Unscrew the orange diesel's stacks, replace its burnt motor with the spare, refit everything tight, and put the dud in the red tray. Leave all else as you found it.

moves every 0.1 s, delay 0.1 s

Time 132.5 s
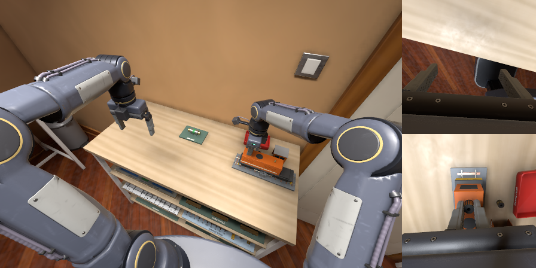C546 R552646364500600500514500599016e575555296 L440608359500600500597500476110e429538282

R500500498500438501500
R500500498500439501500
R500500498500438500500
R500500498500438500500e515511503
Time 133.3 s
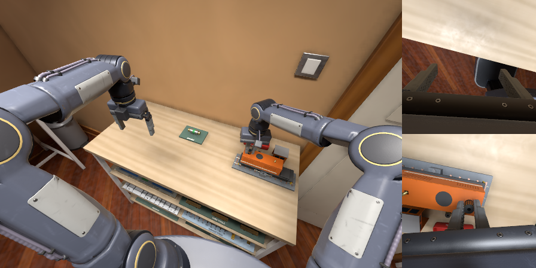C546 R552646364500600500400500492016e586562297 L440608359500600500597500476110e429538282

R500500498500439500500e513513504
R500500498500439500500
R500500498500439500500
R501500498500439500500
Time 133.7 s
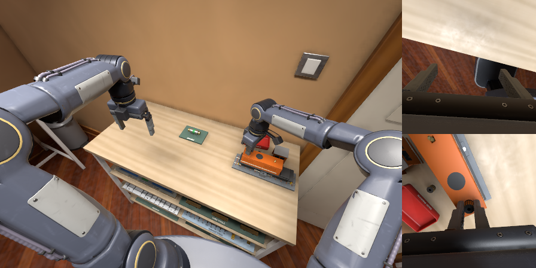C546 R552646364500600500444500417016e591567298 L440608359500600500597500476110e429538282

R501500498500439500500e511514504
R501500498500438500500
R501500499500438500500
R501500499500438500500
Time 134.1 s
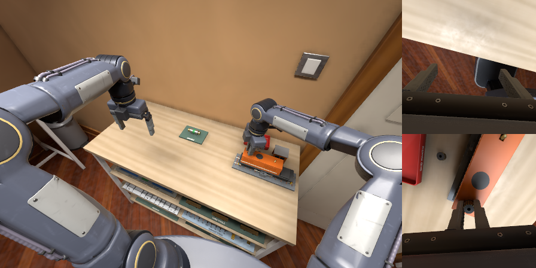C546 R552646364500600500529500404016e595572300 L440608359500600500597500476110e429538282

R501500499500441500510e509514504
R501500499500463500507
R501500499500486500500
R500500499500498500500
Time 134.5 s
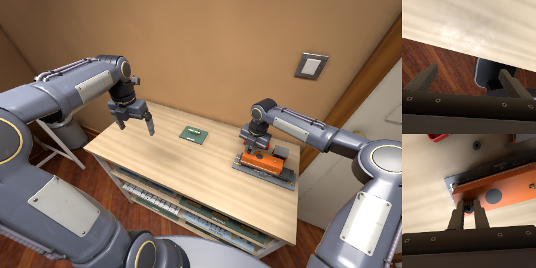C546 R552646364500600500582500443016e597576301 L440608359500600500597500476110e429538282

R500500499
hold
R500499499500504500500
R500499499500524500500
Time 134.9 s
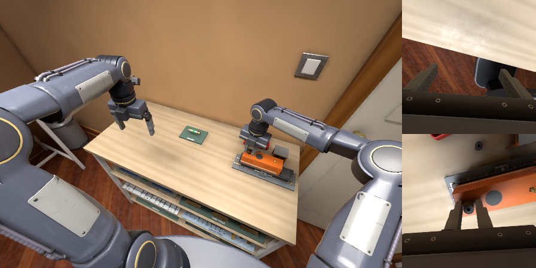C546 R552646364500600500582500443023e597575301 L440608359500600500597500476110e429538282

R500499499500545500500
R500499499500557500500e493490497
R500499499500559500500
R500499499500559500500
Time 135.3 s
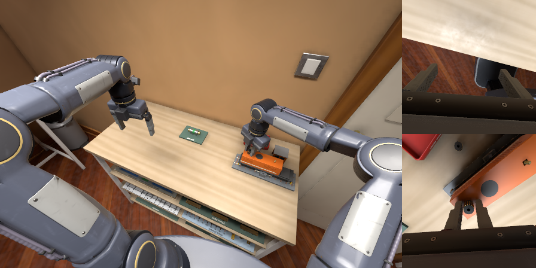C546 R552646364500600500531500405023e594571300 L440608359500600500597500476110e429538282

R500499499500558500500e492490498
R500500499500558500500
R500500499500559500500
R500499499500560500500
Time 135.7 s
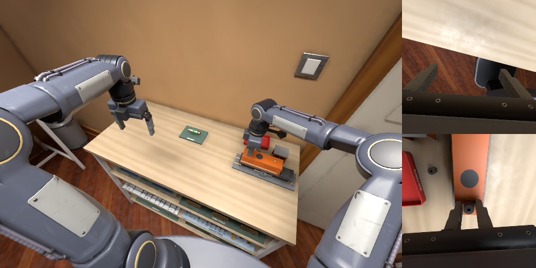C546 R552646364499600500449500414023e590566298 L440608359500600500597500476110e429538282

R500498499500558500500e490492499
R500499499499559500500
R501500499500559500500
R500499499500559500500
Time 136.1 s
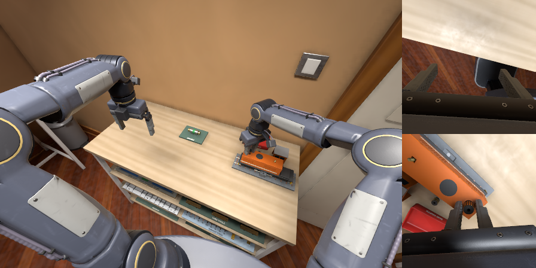C546 R552646364500600500402500483023e585562297 L440608359500600500597500476110e429538282

R500499498500559500500
R501499499500559500500e489493499
R501499499500558500500
R500499499500558500500
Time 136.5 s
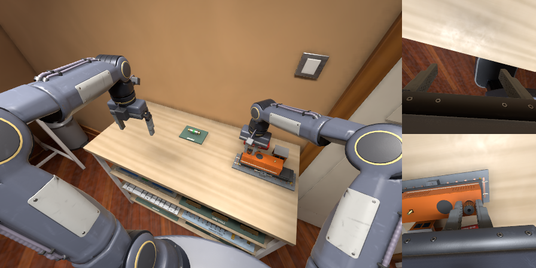C546 R552646364500600500422500563023e580558296 L440608359500600500597500476110e429538282

R499499499500559500500
R500500499500559500500e488495500
R501500499500559500500
R501499499500559500500
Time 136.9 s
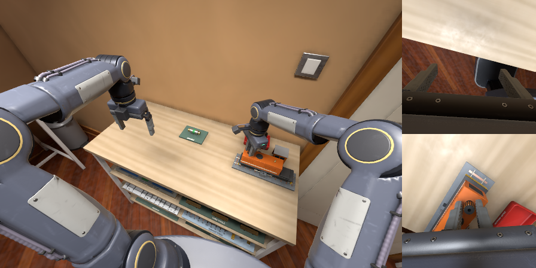C546 R552646364500600500497500600023e575555296 L440608359500600500597500476110e429538282

R500499499500555500486
R500499499500534500500
R500499499500514500500
hold
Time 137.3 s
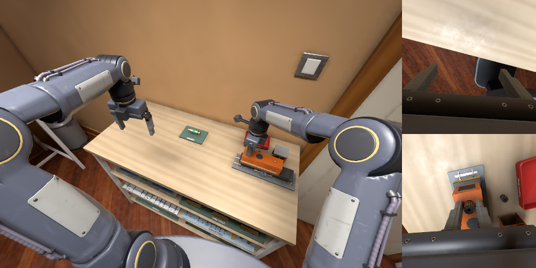C546 R552646364500600500556500583022e570554295 L440608359500600500597500476110e429538282

hold
hold
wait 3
R500499499500475500500
R500499499500450500500e515506502
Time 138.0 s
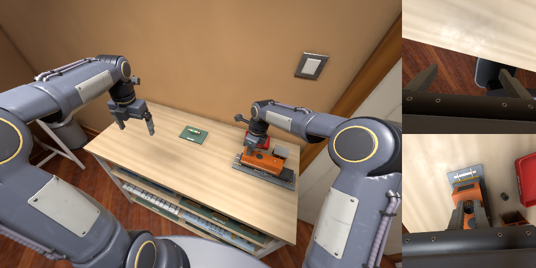C546 R552646364500600500554500584016e571554295 L440608359500600500597500476110e429538282

R500499499500440500500
R500499499500438500500
R500499499500437501500
R500499498500439501500
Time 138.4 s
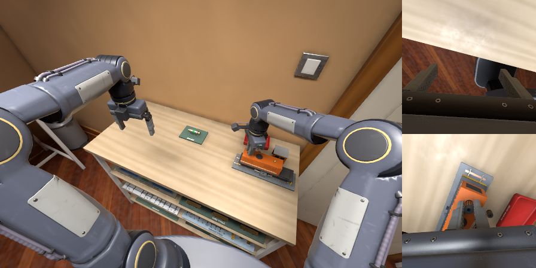C546 R552646364500600500471500596016e578557296 L440608359500600500597500476110e429538282

R500499498500438501500e517511503
R500499498500439500500
R500499498500438500500
R500499498500438500500
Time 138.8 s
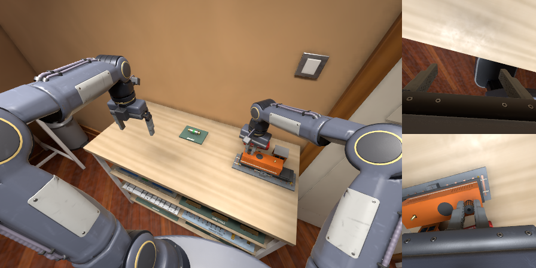C546 R552646364500600500407500536016e584560297 L440608359500600500597500476110e429538282

R500499498500439500500
R500500498500438500500e514513504
R500500498500438500500
R500500498500439500500
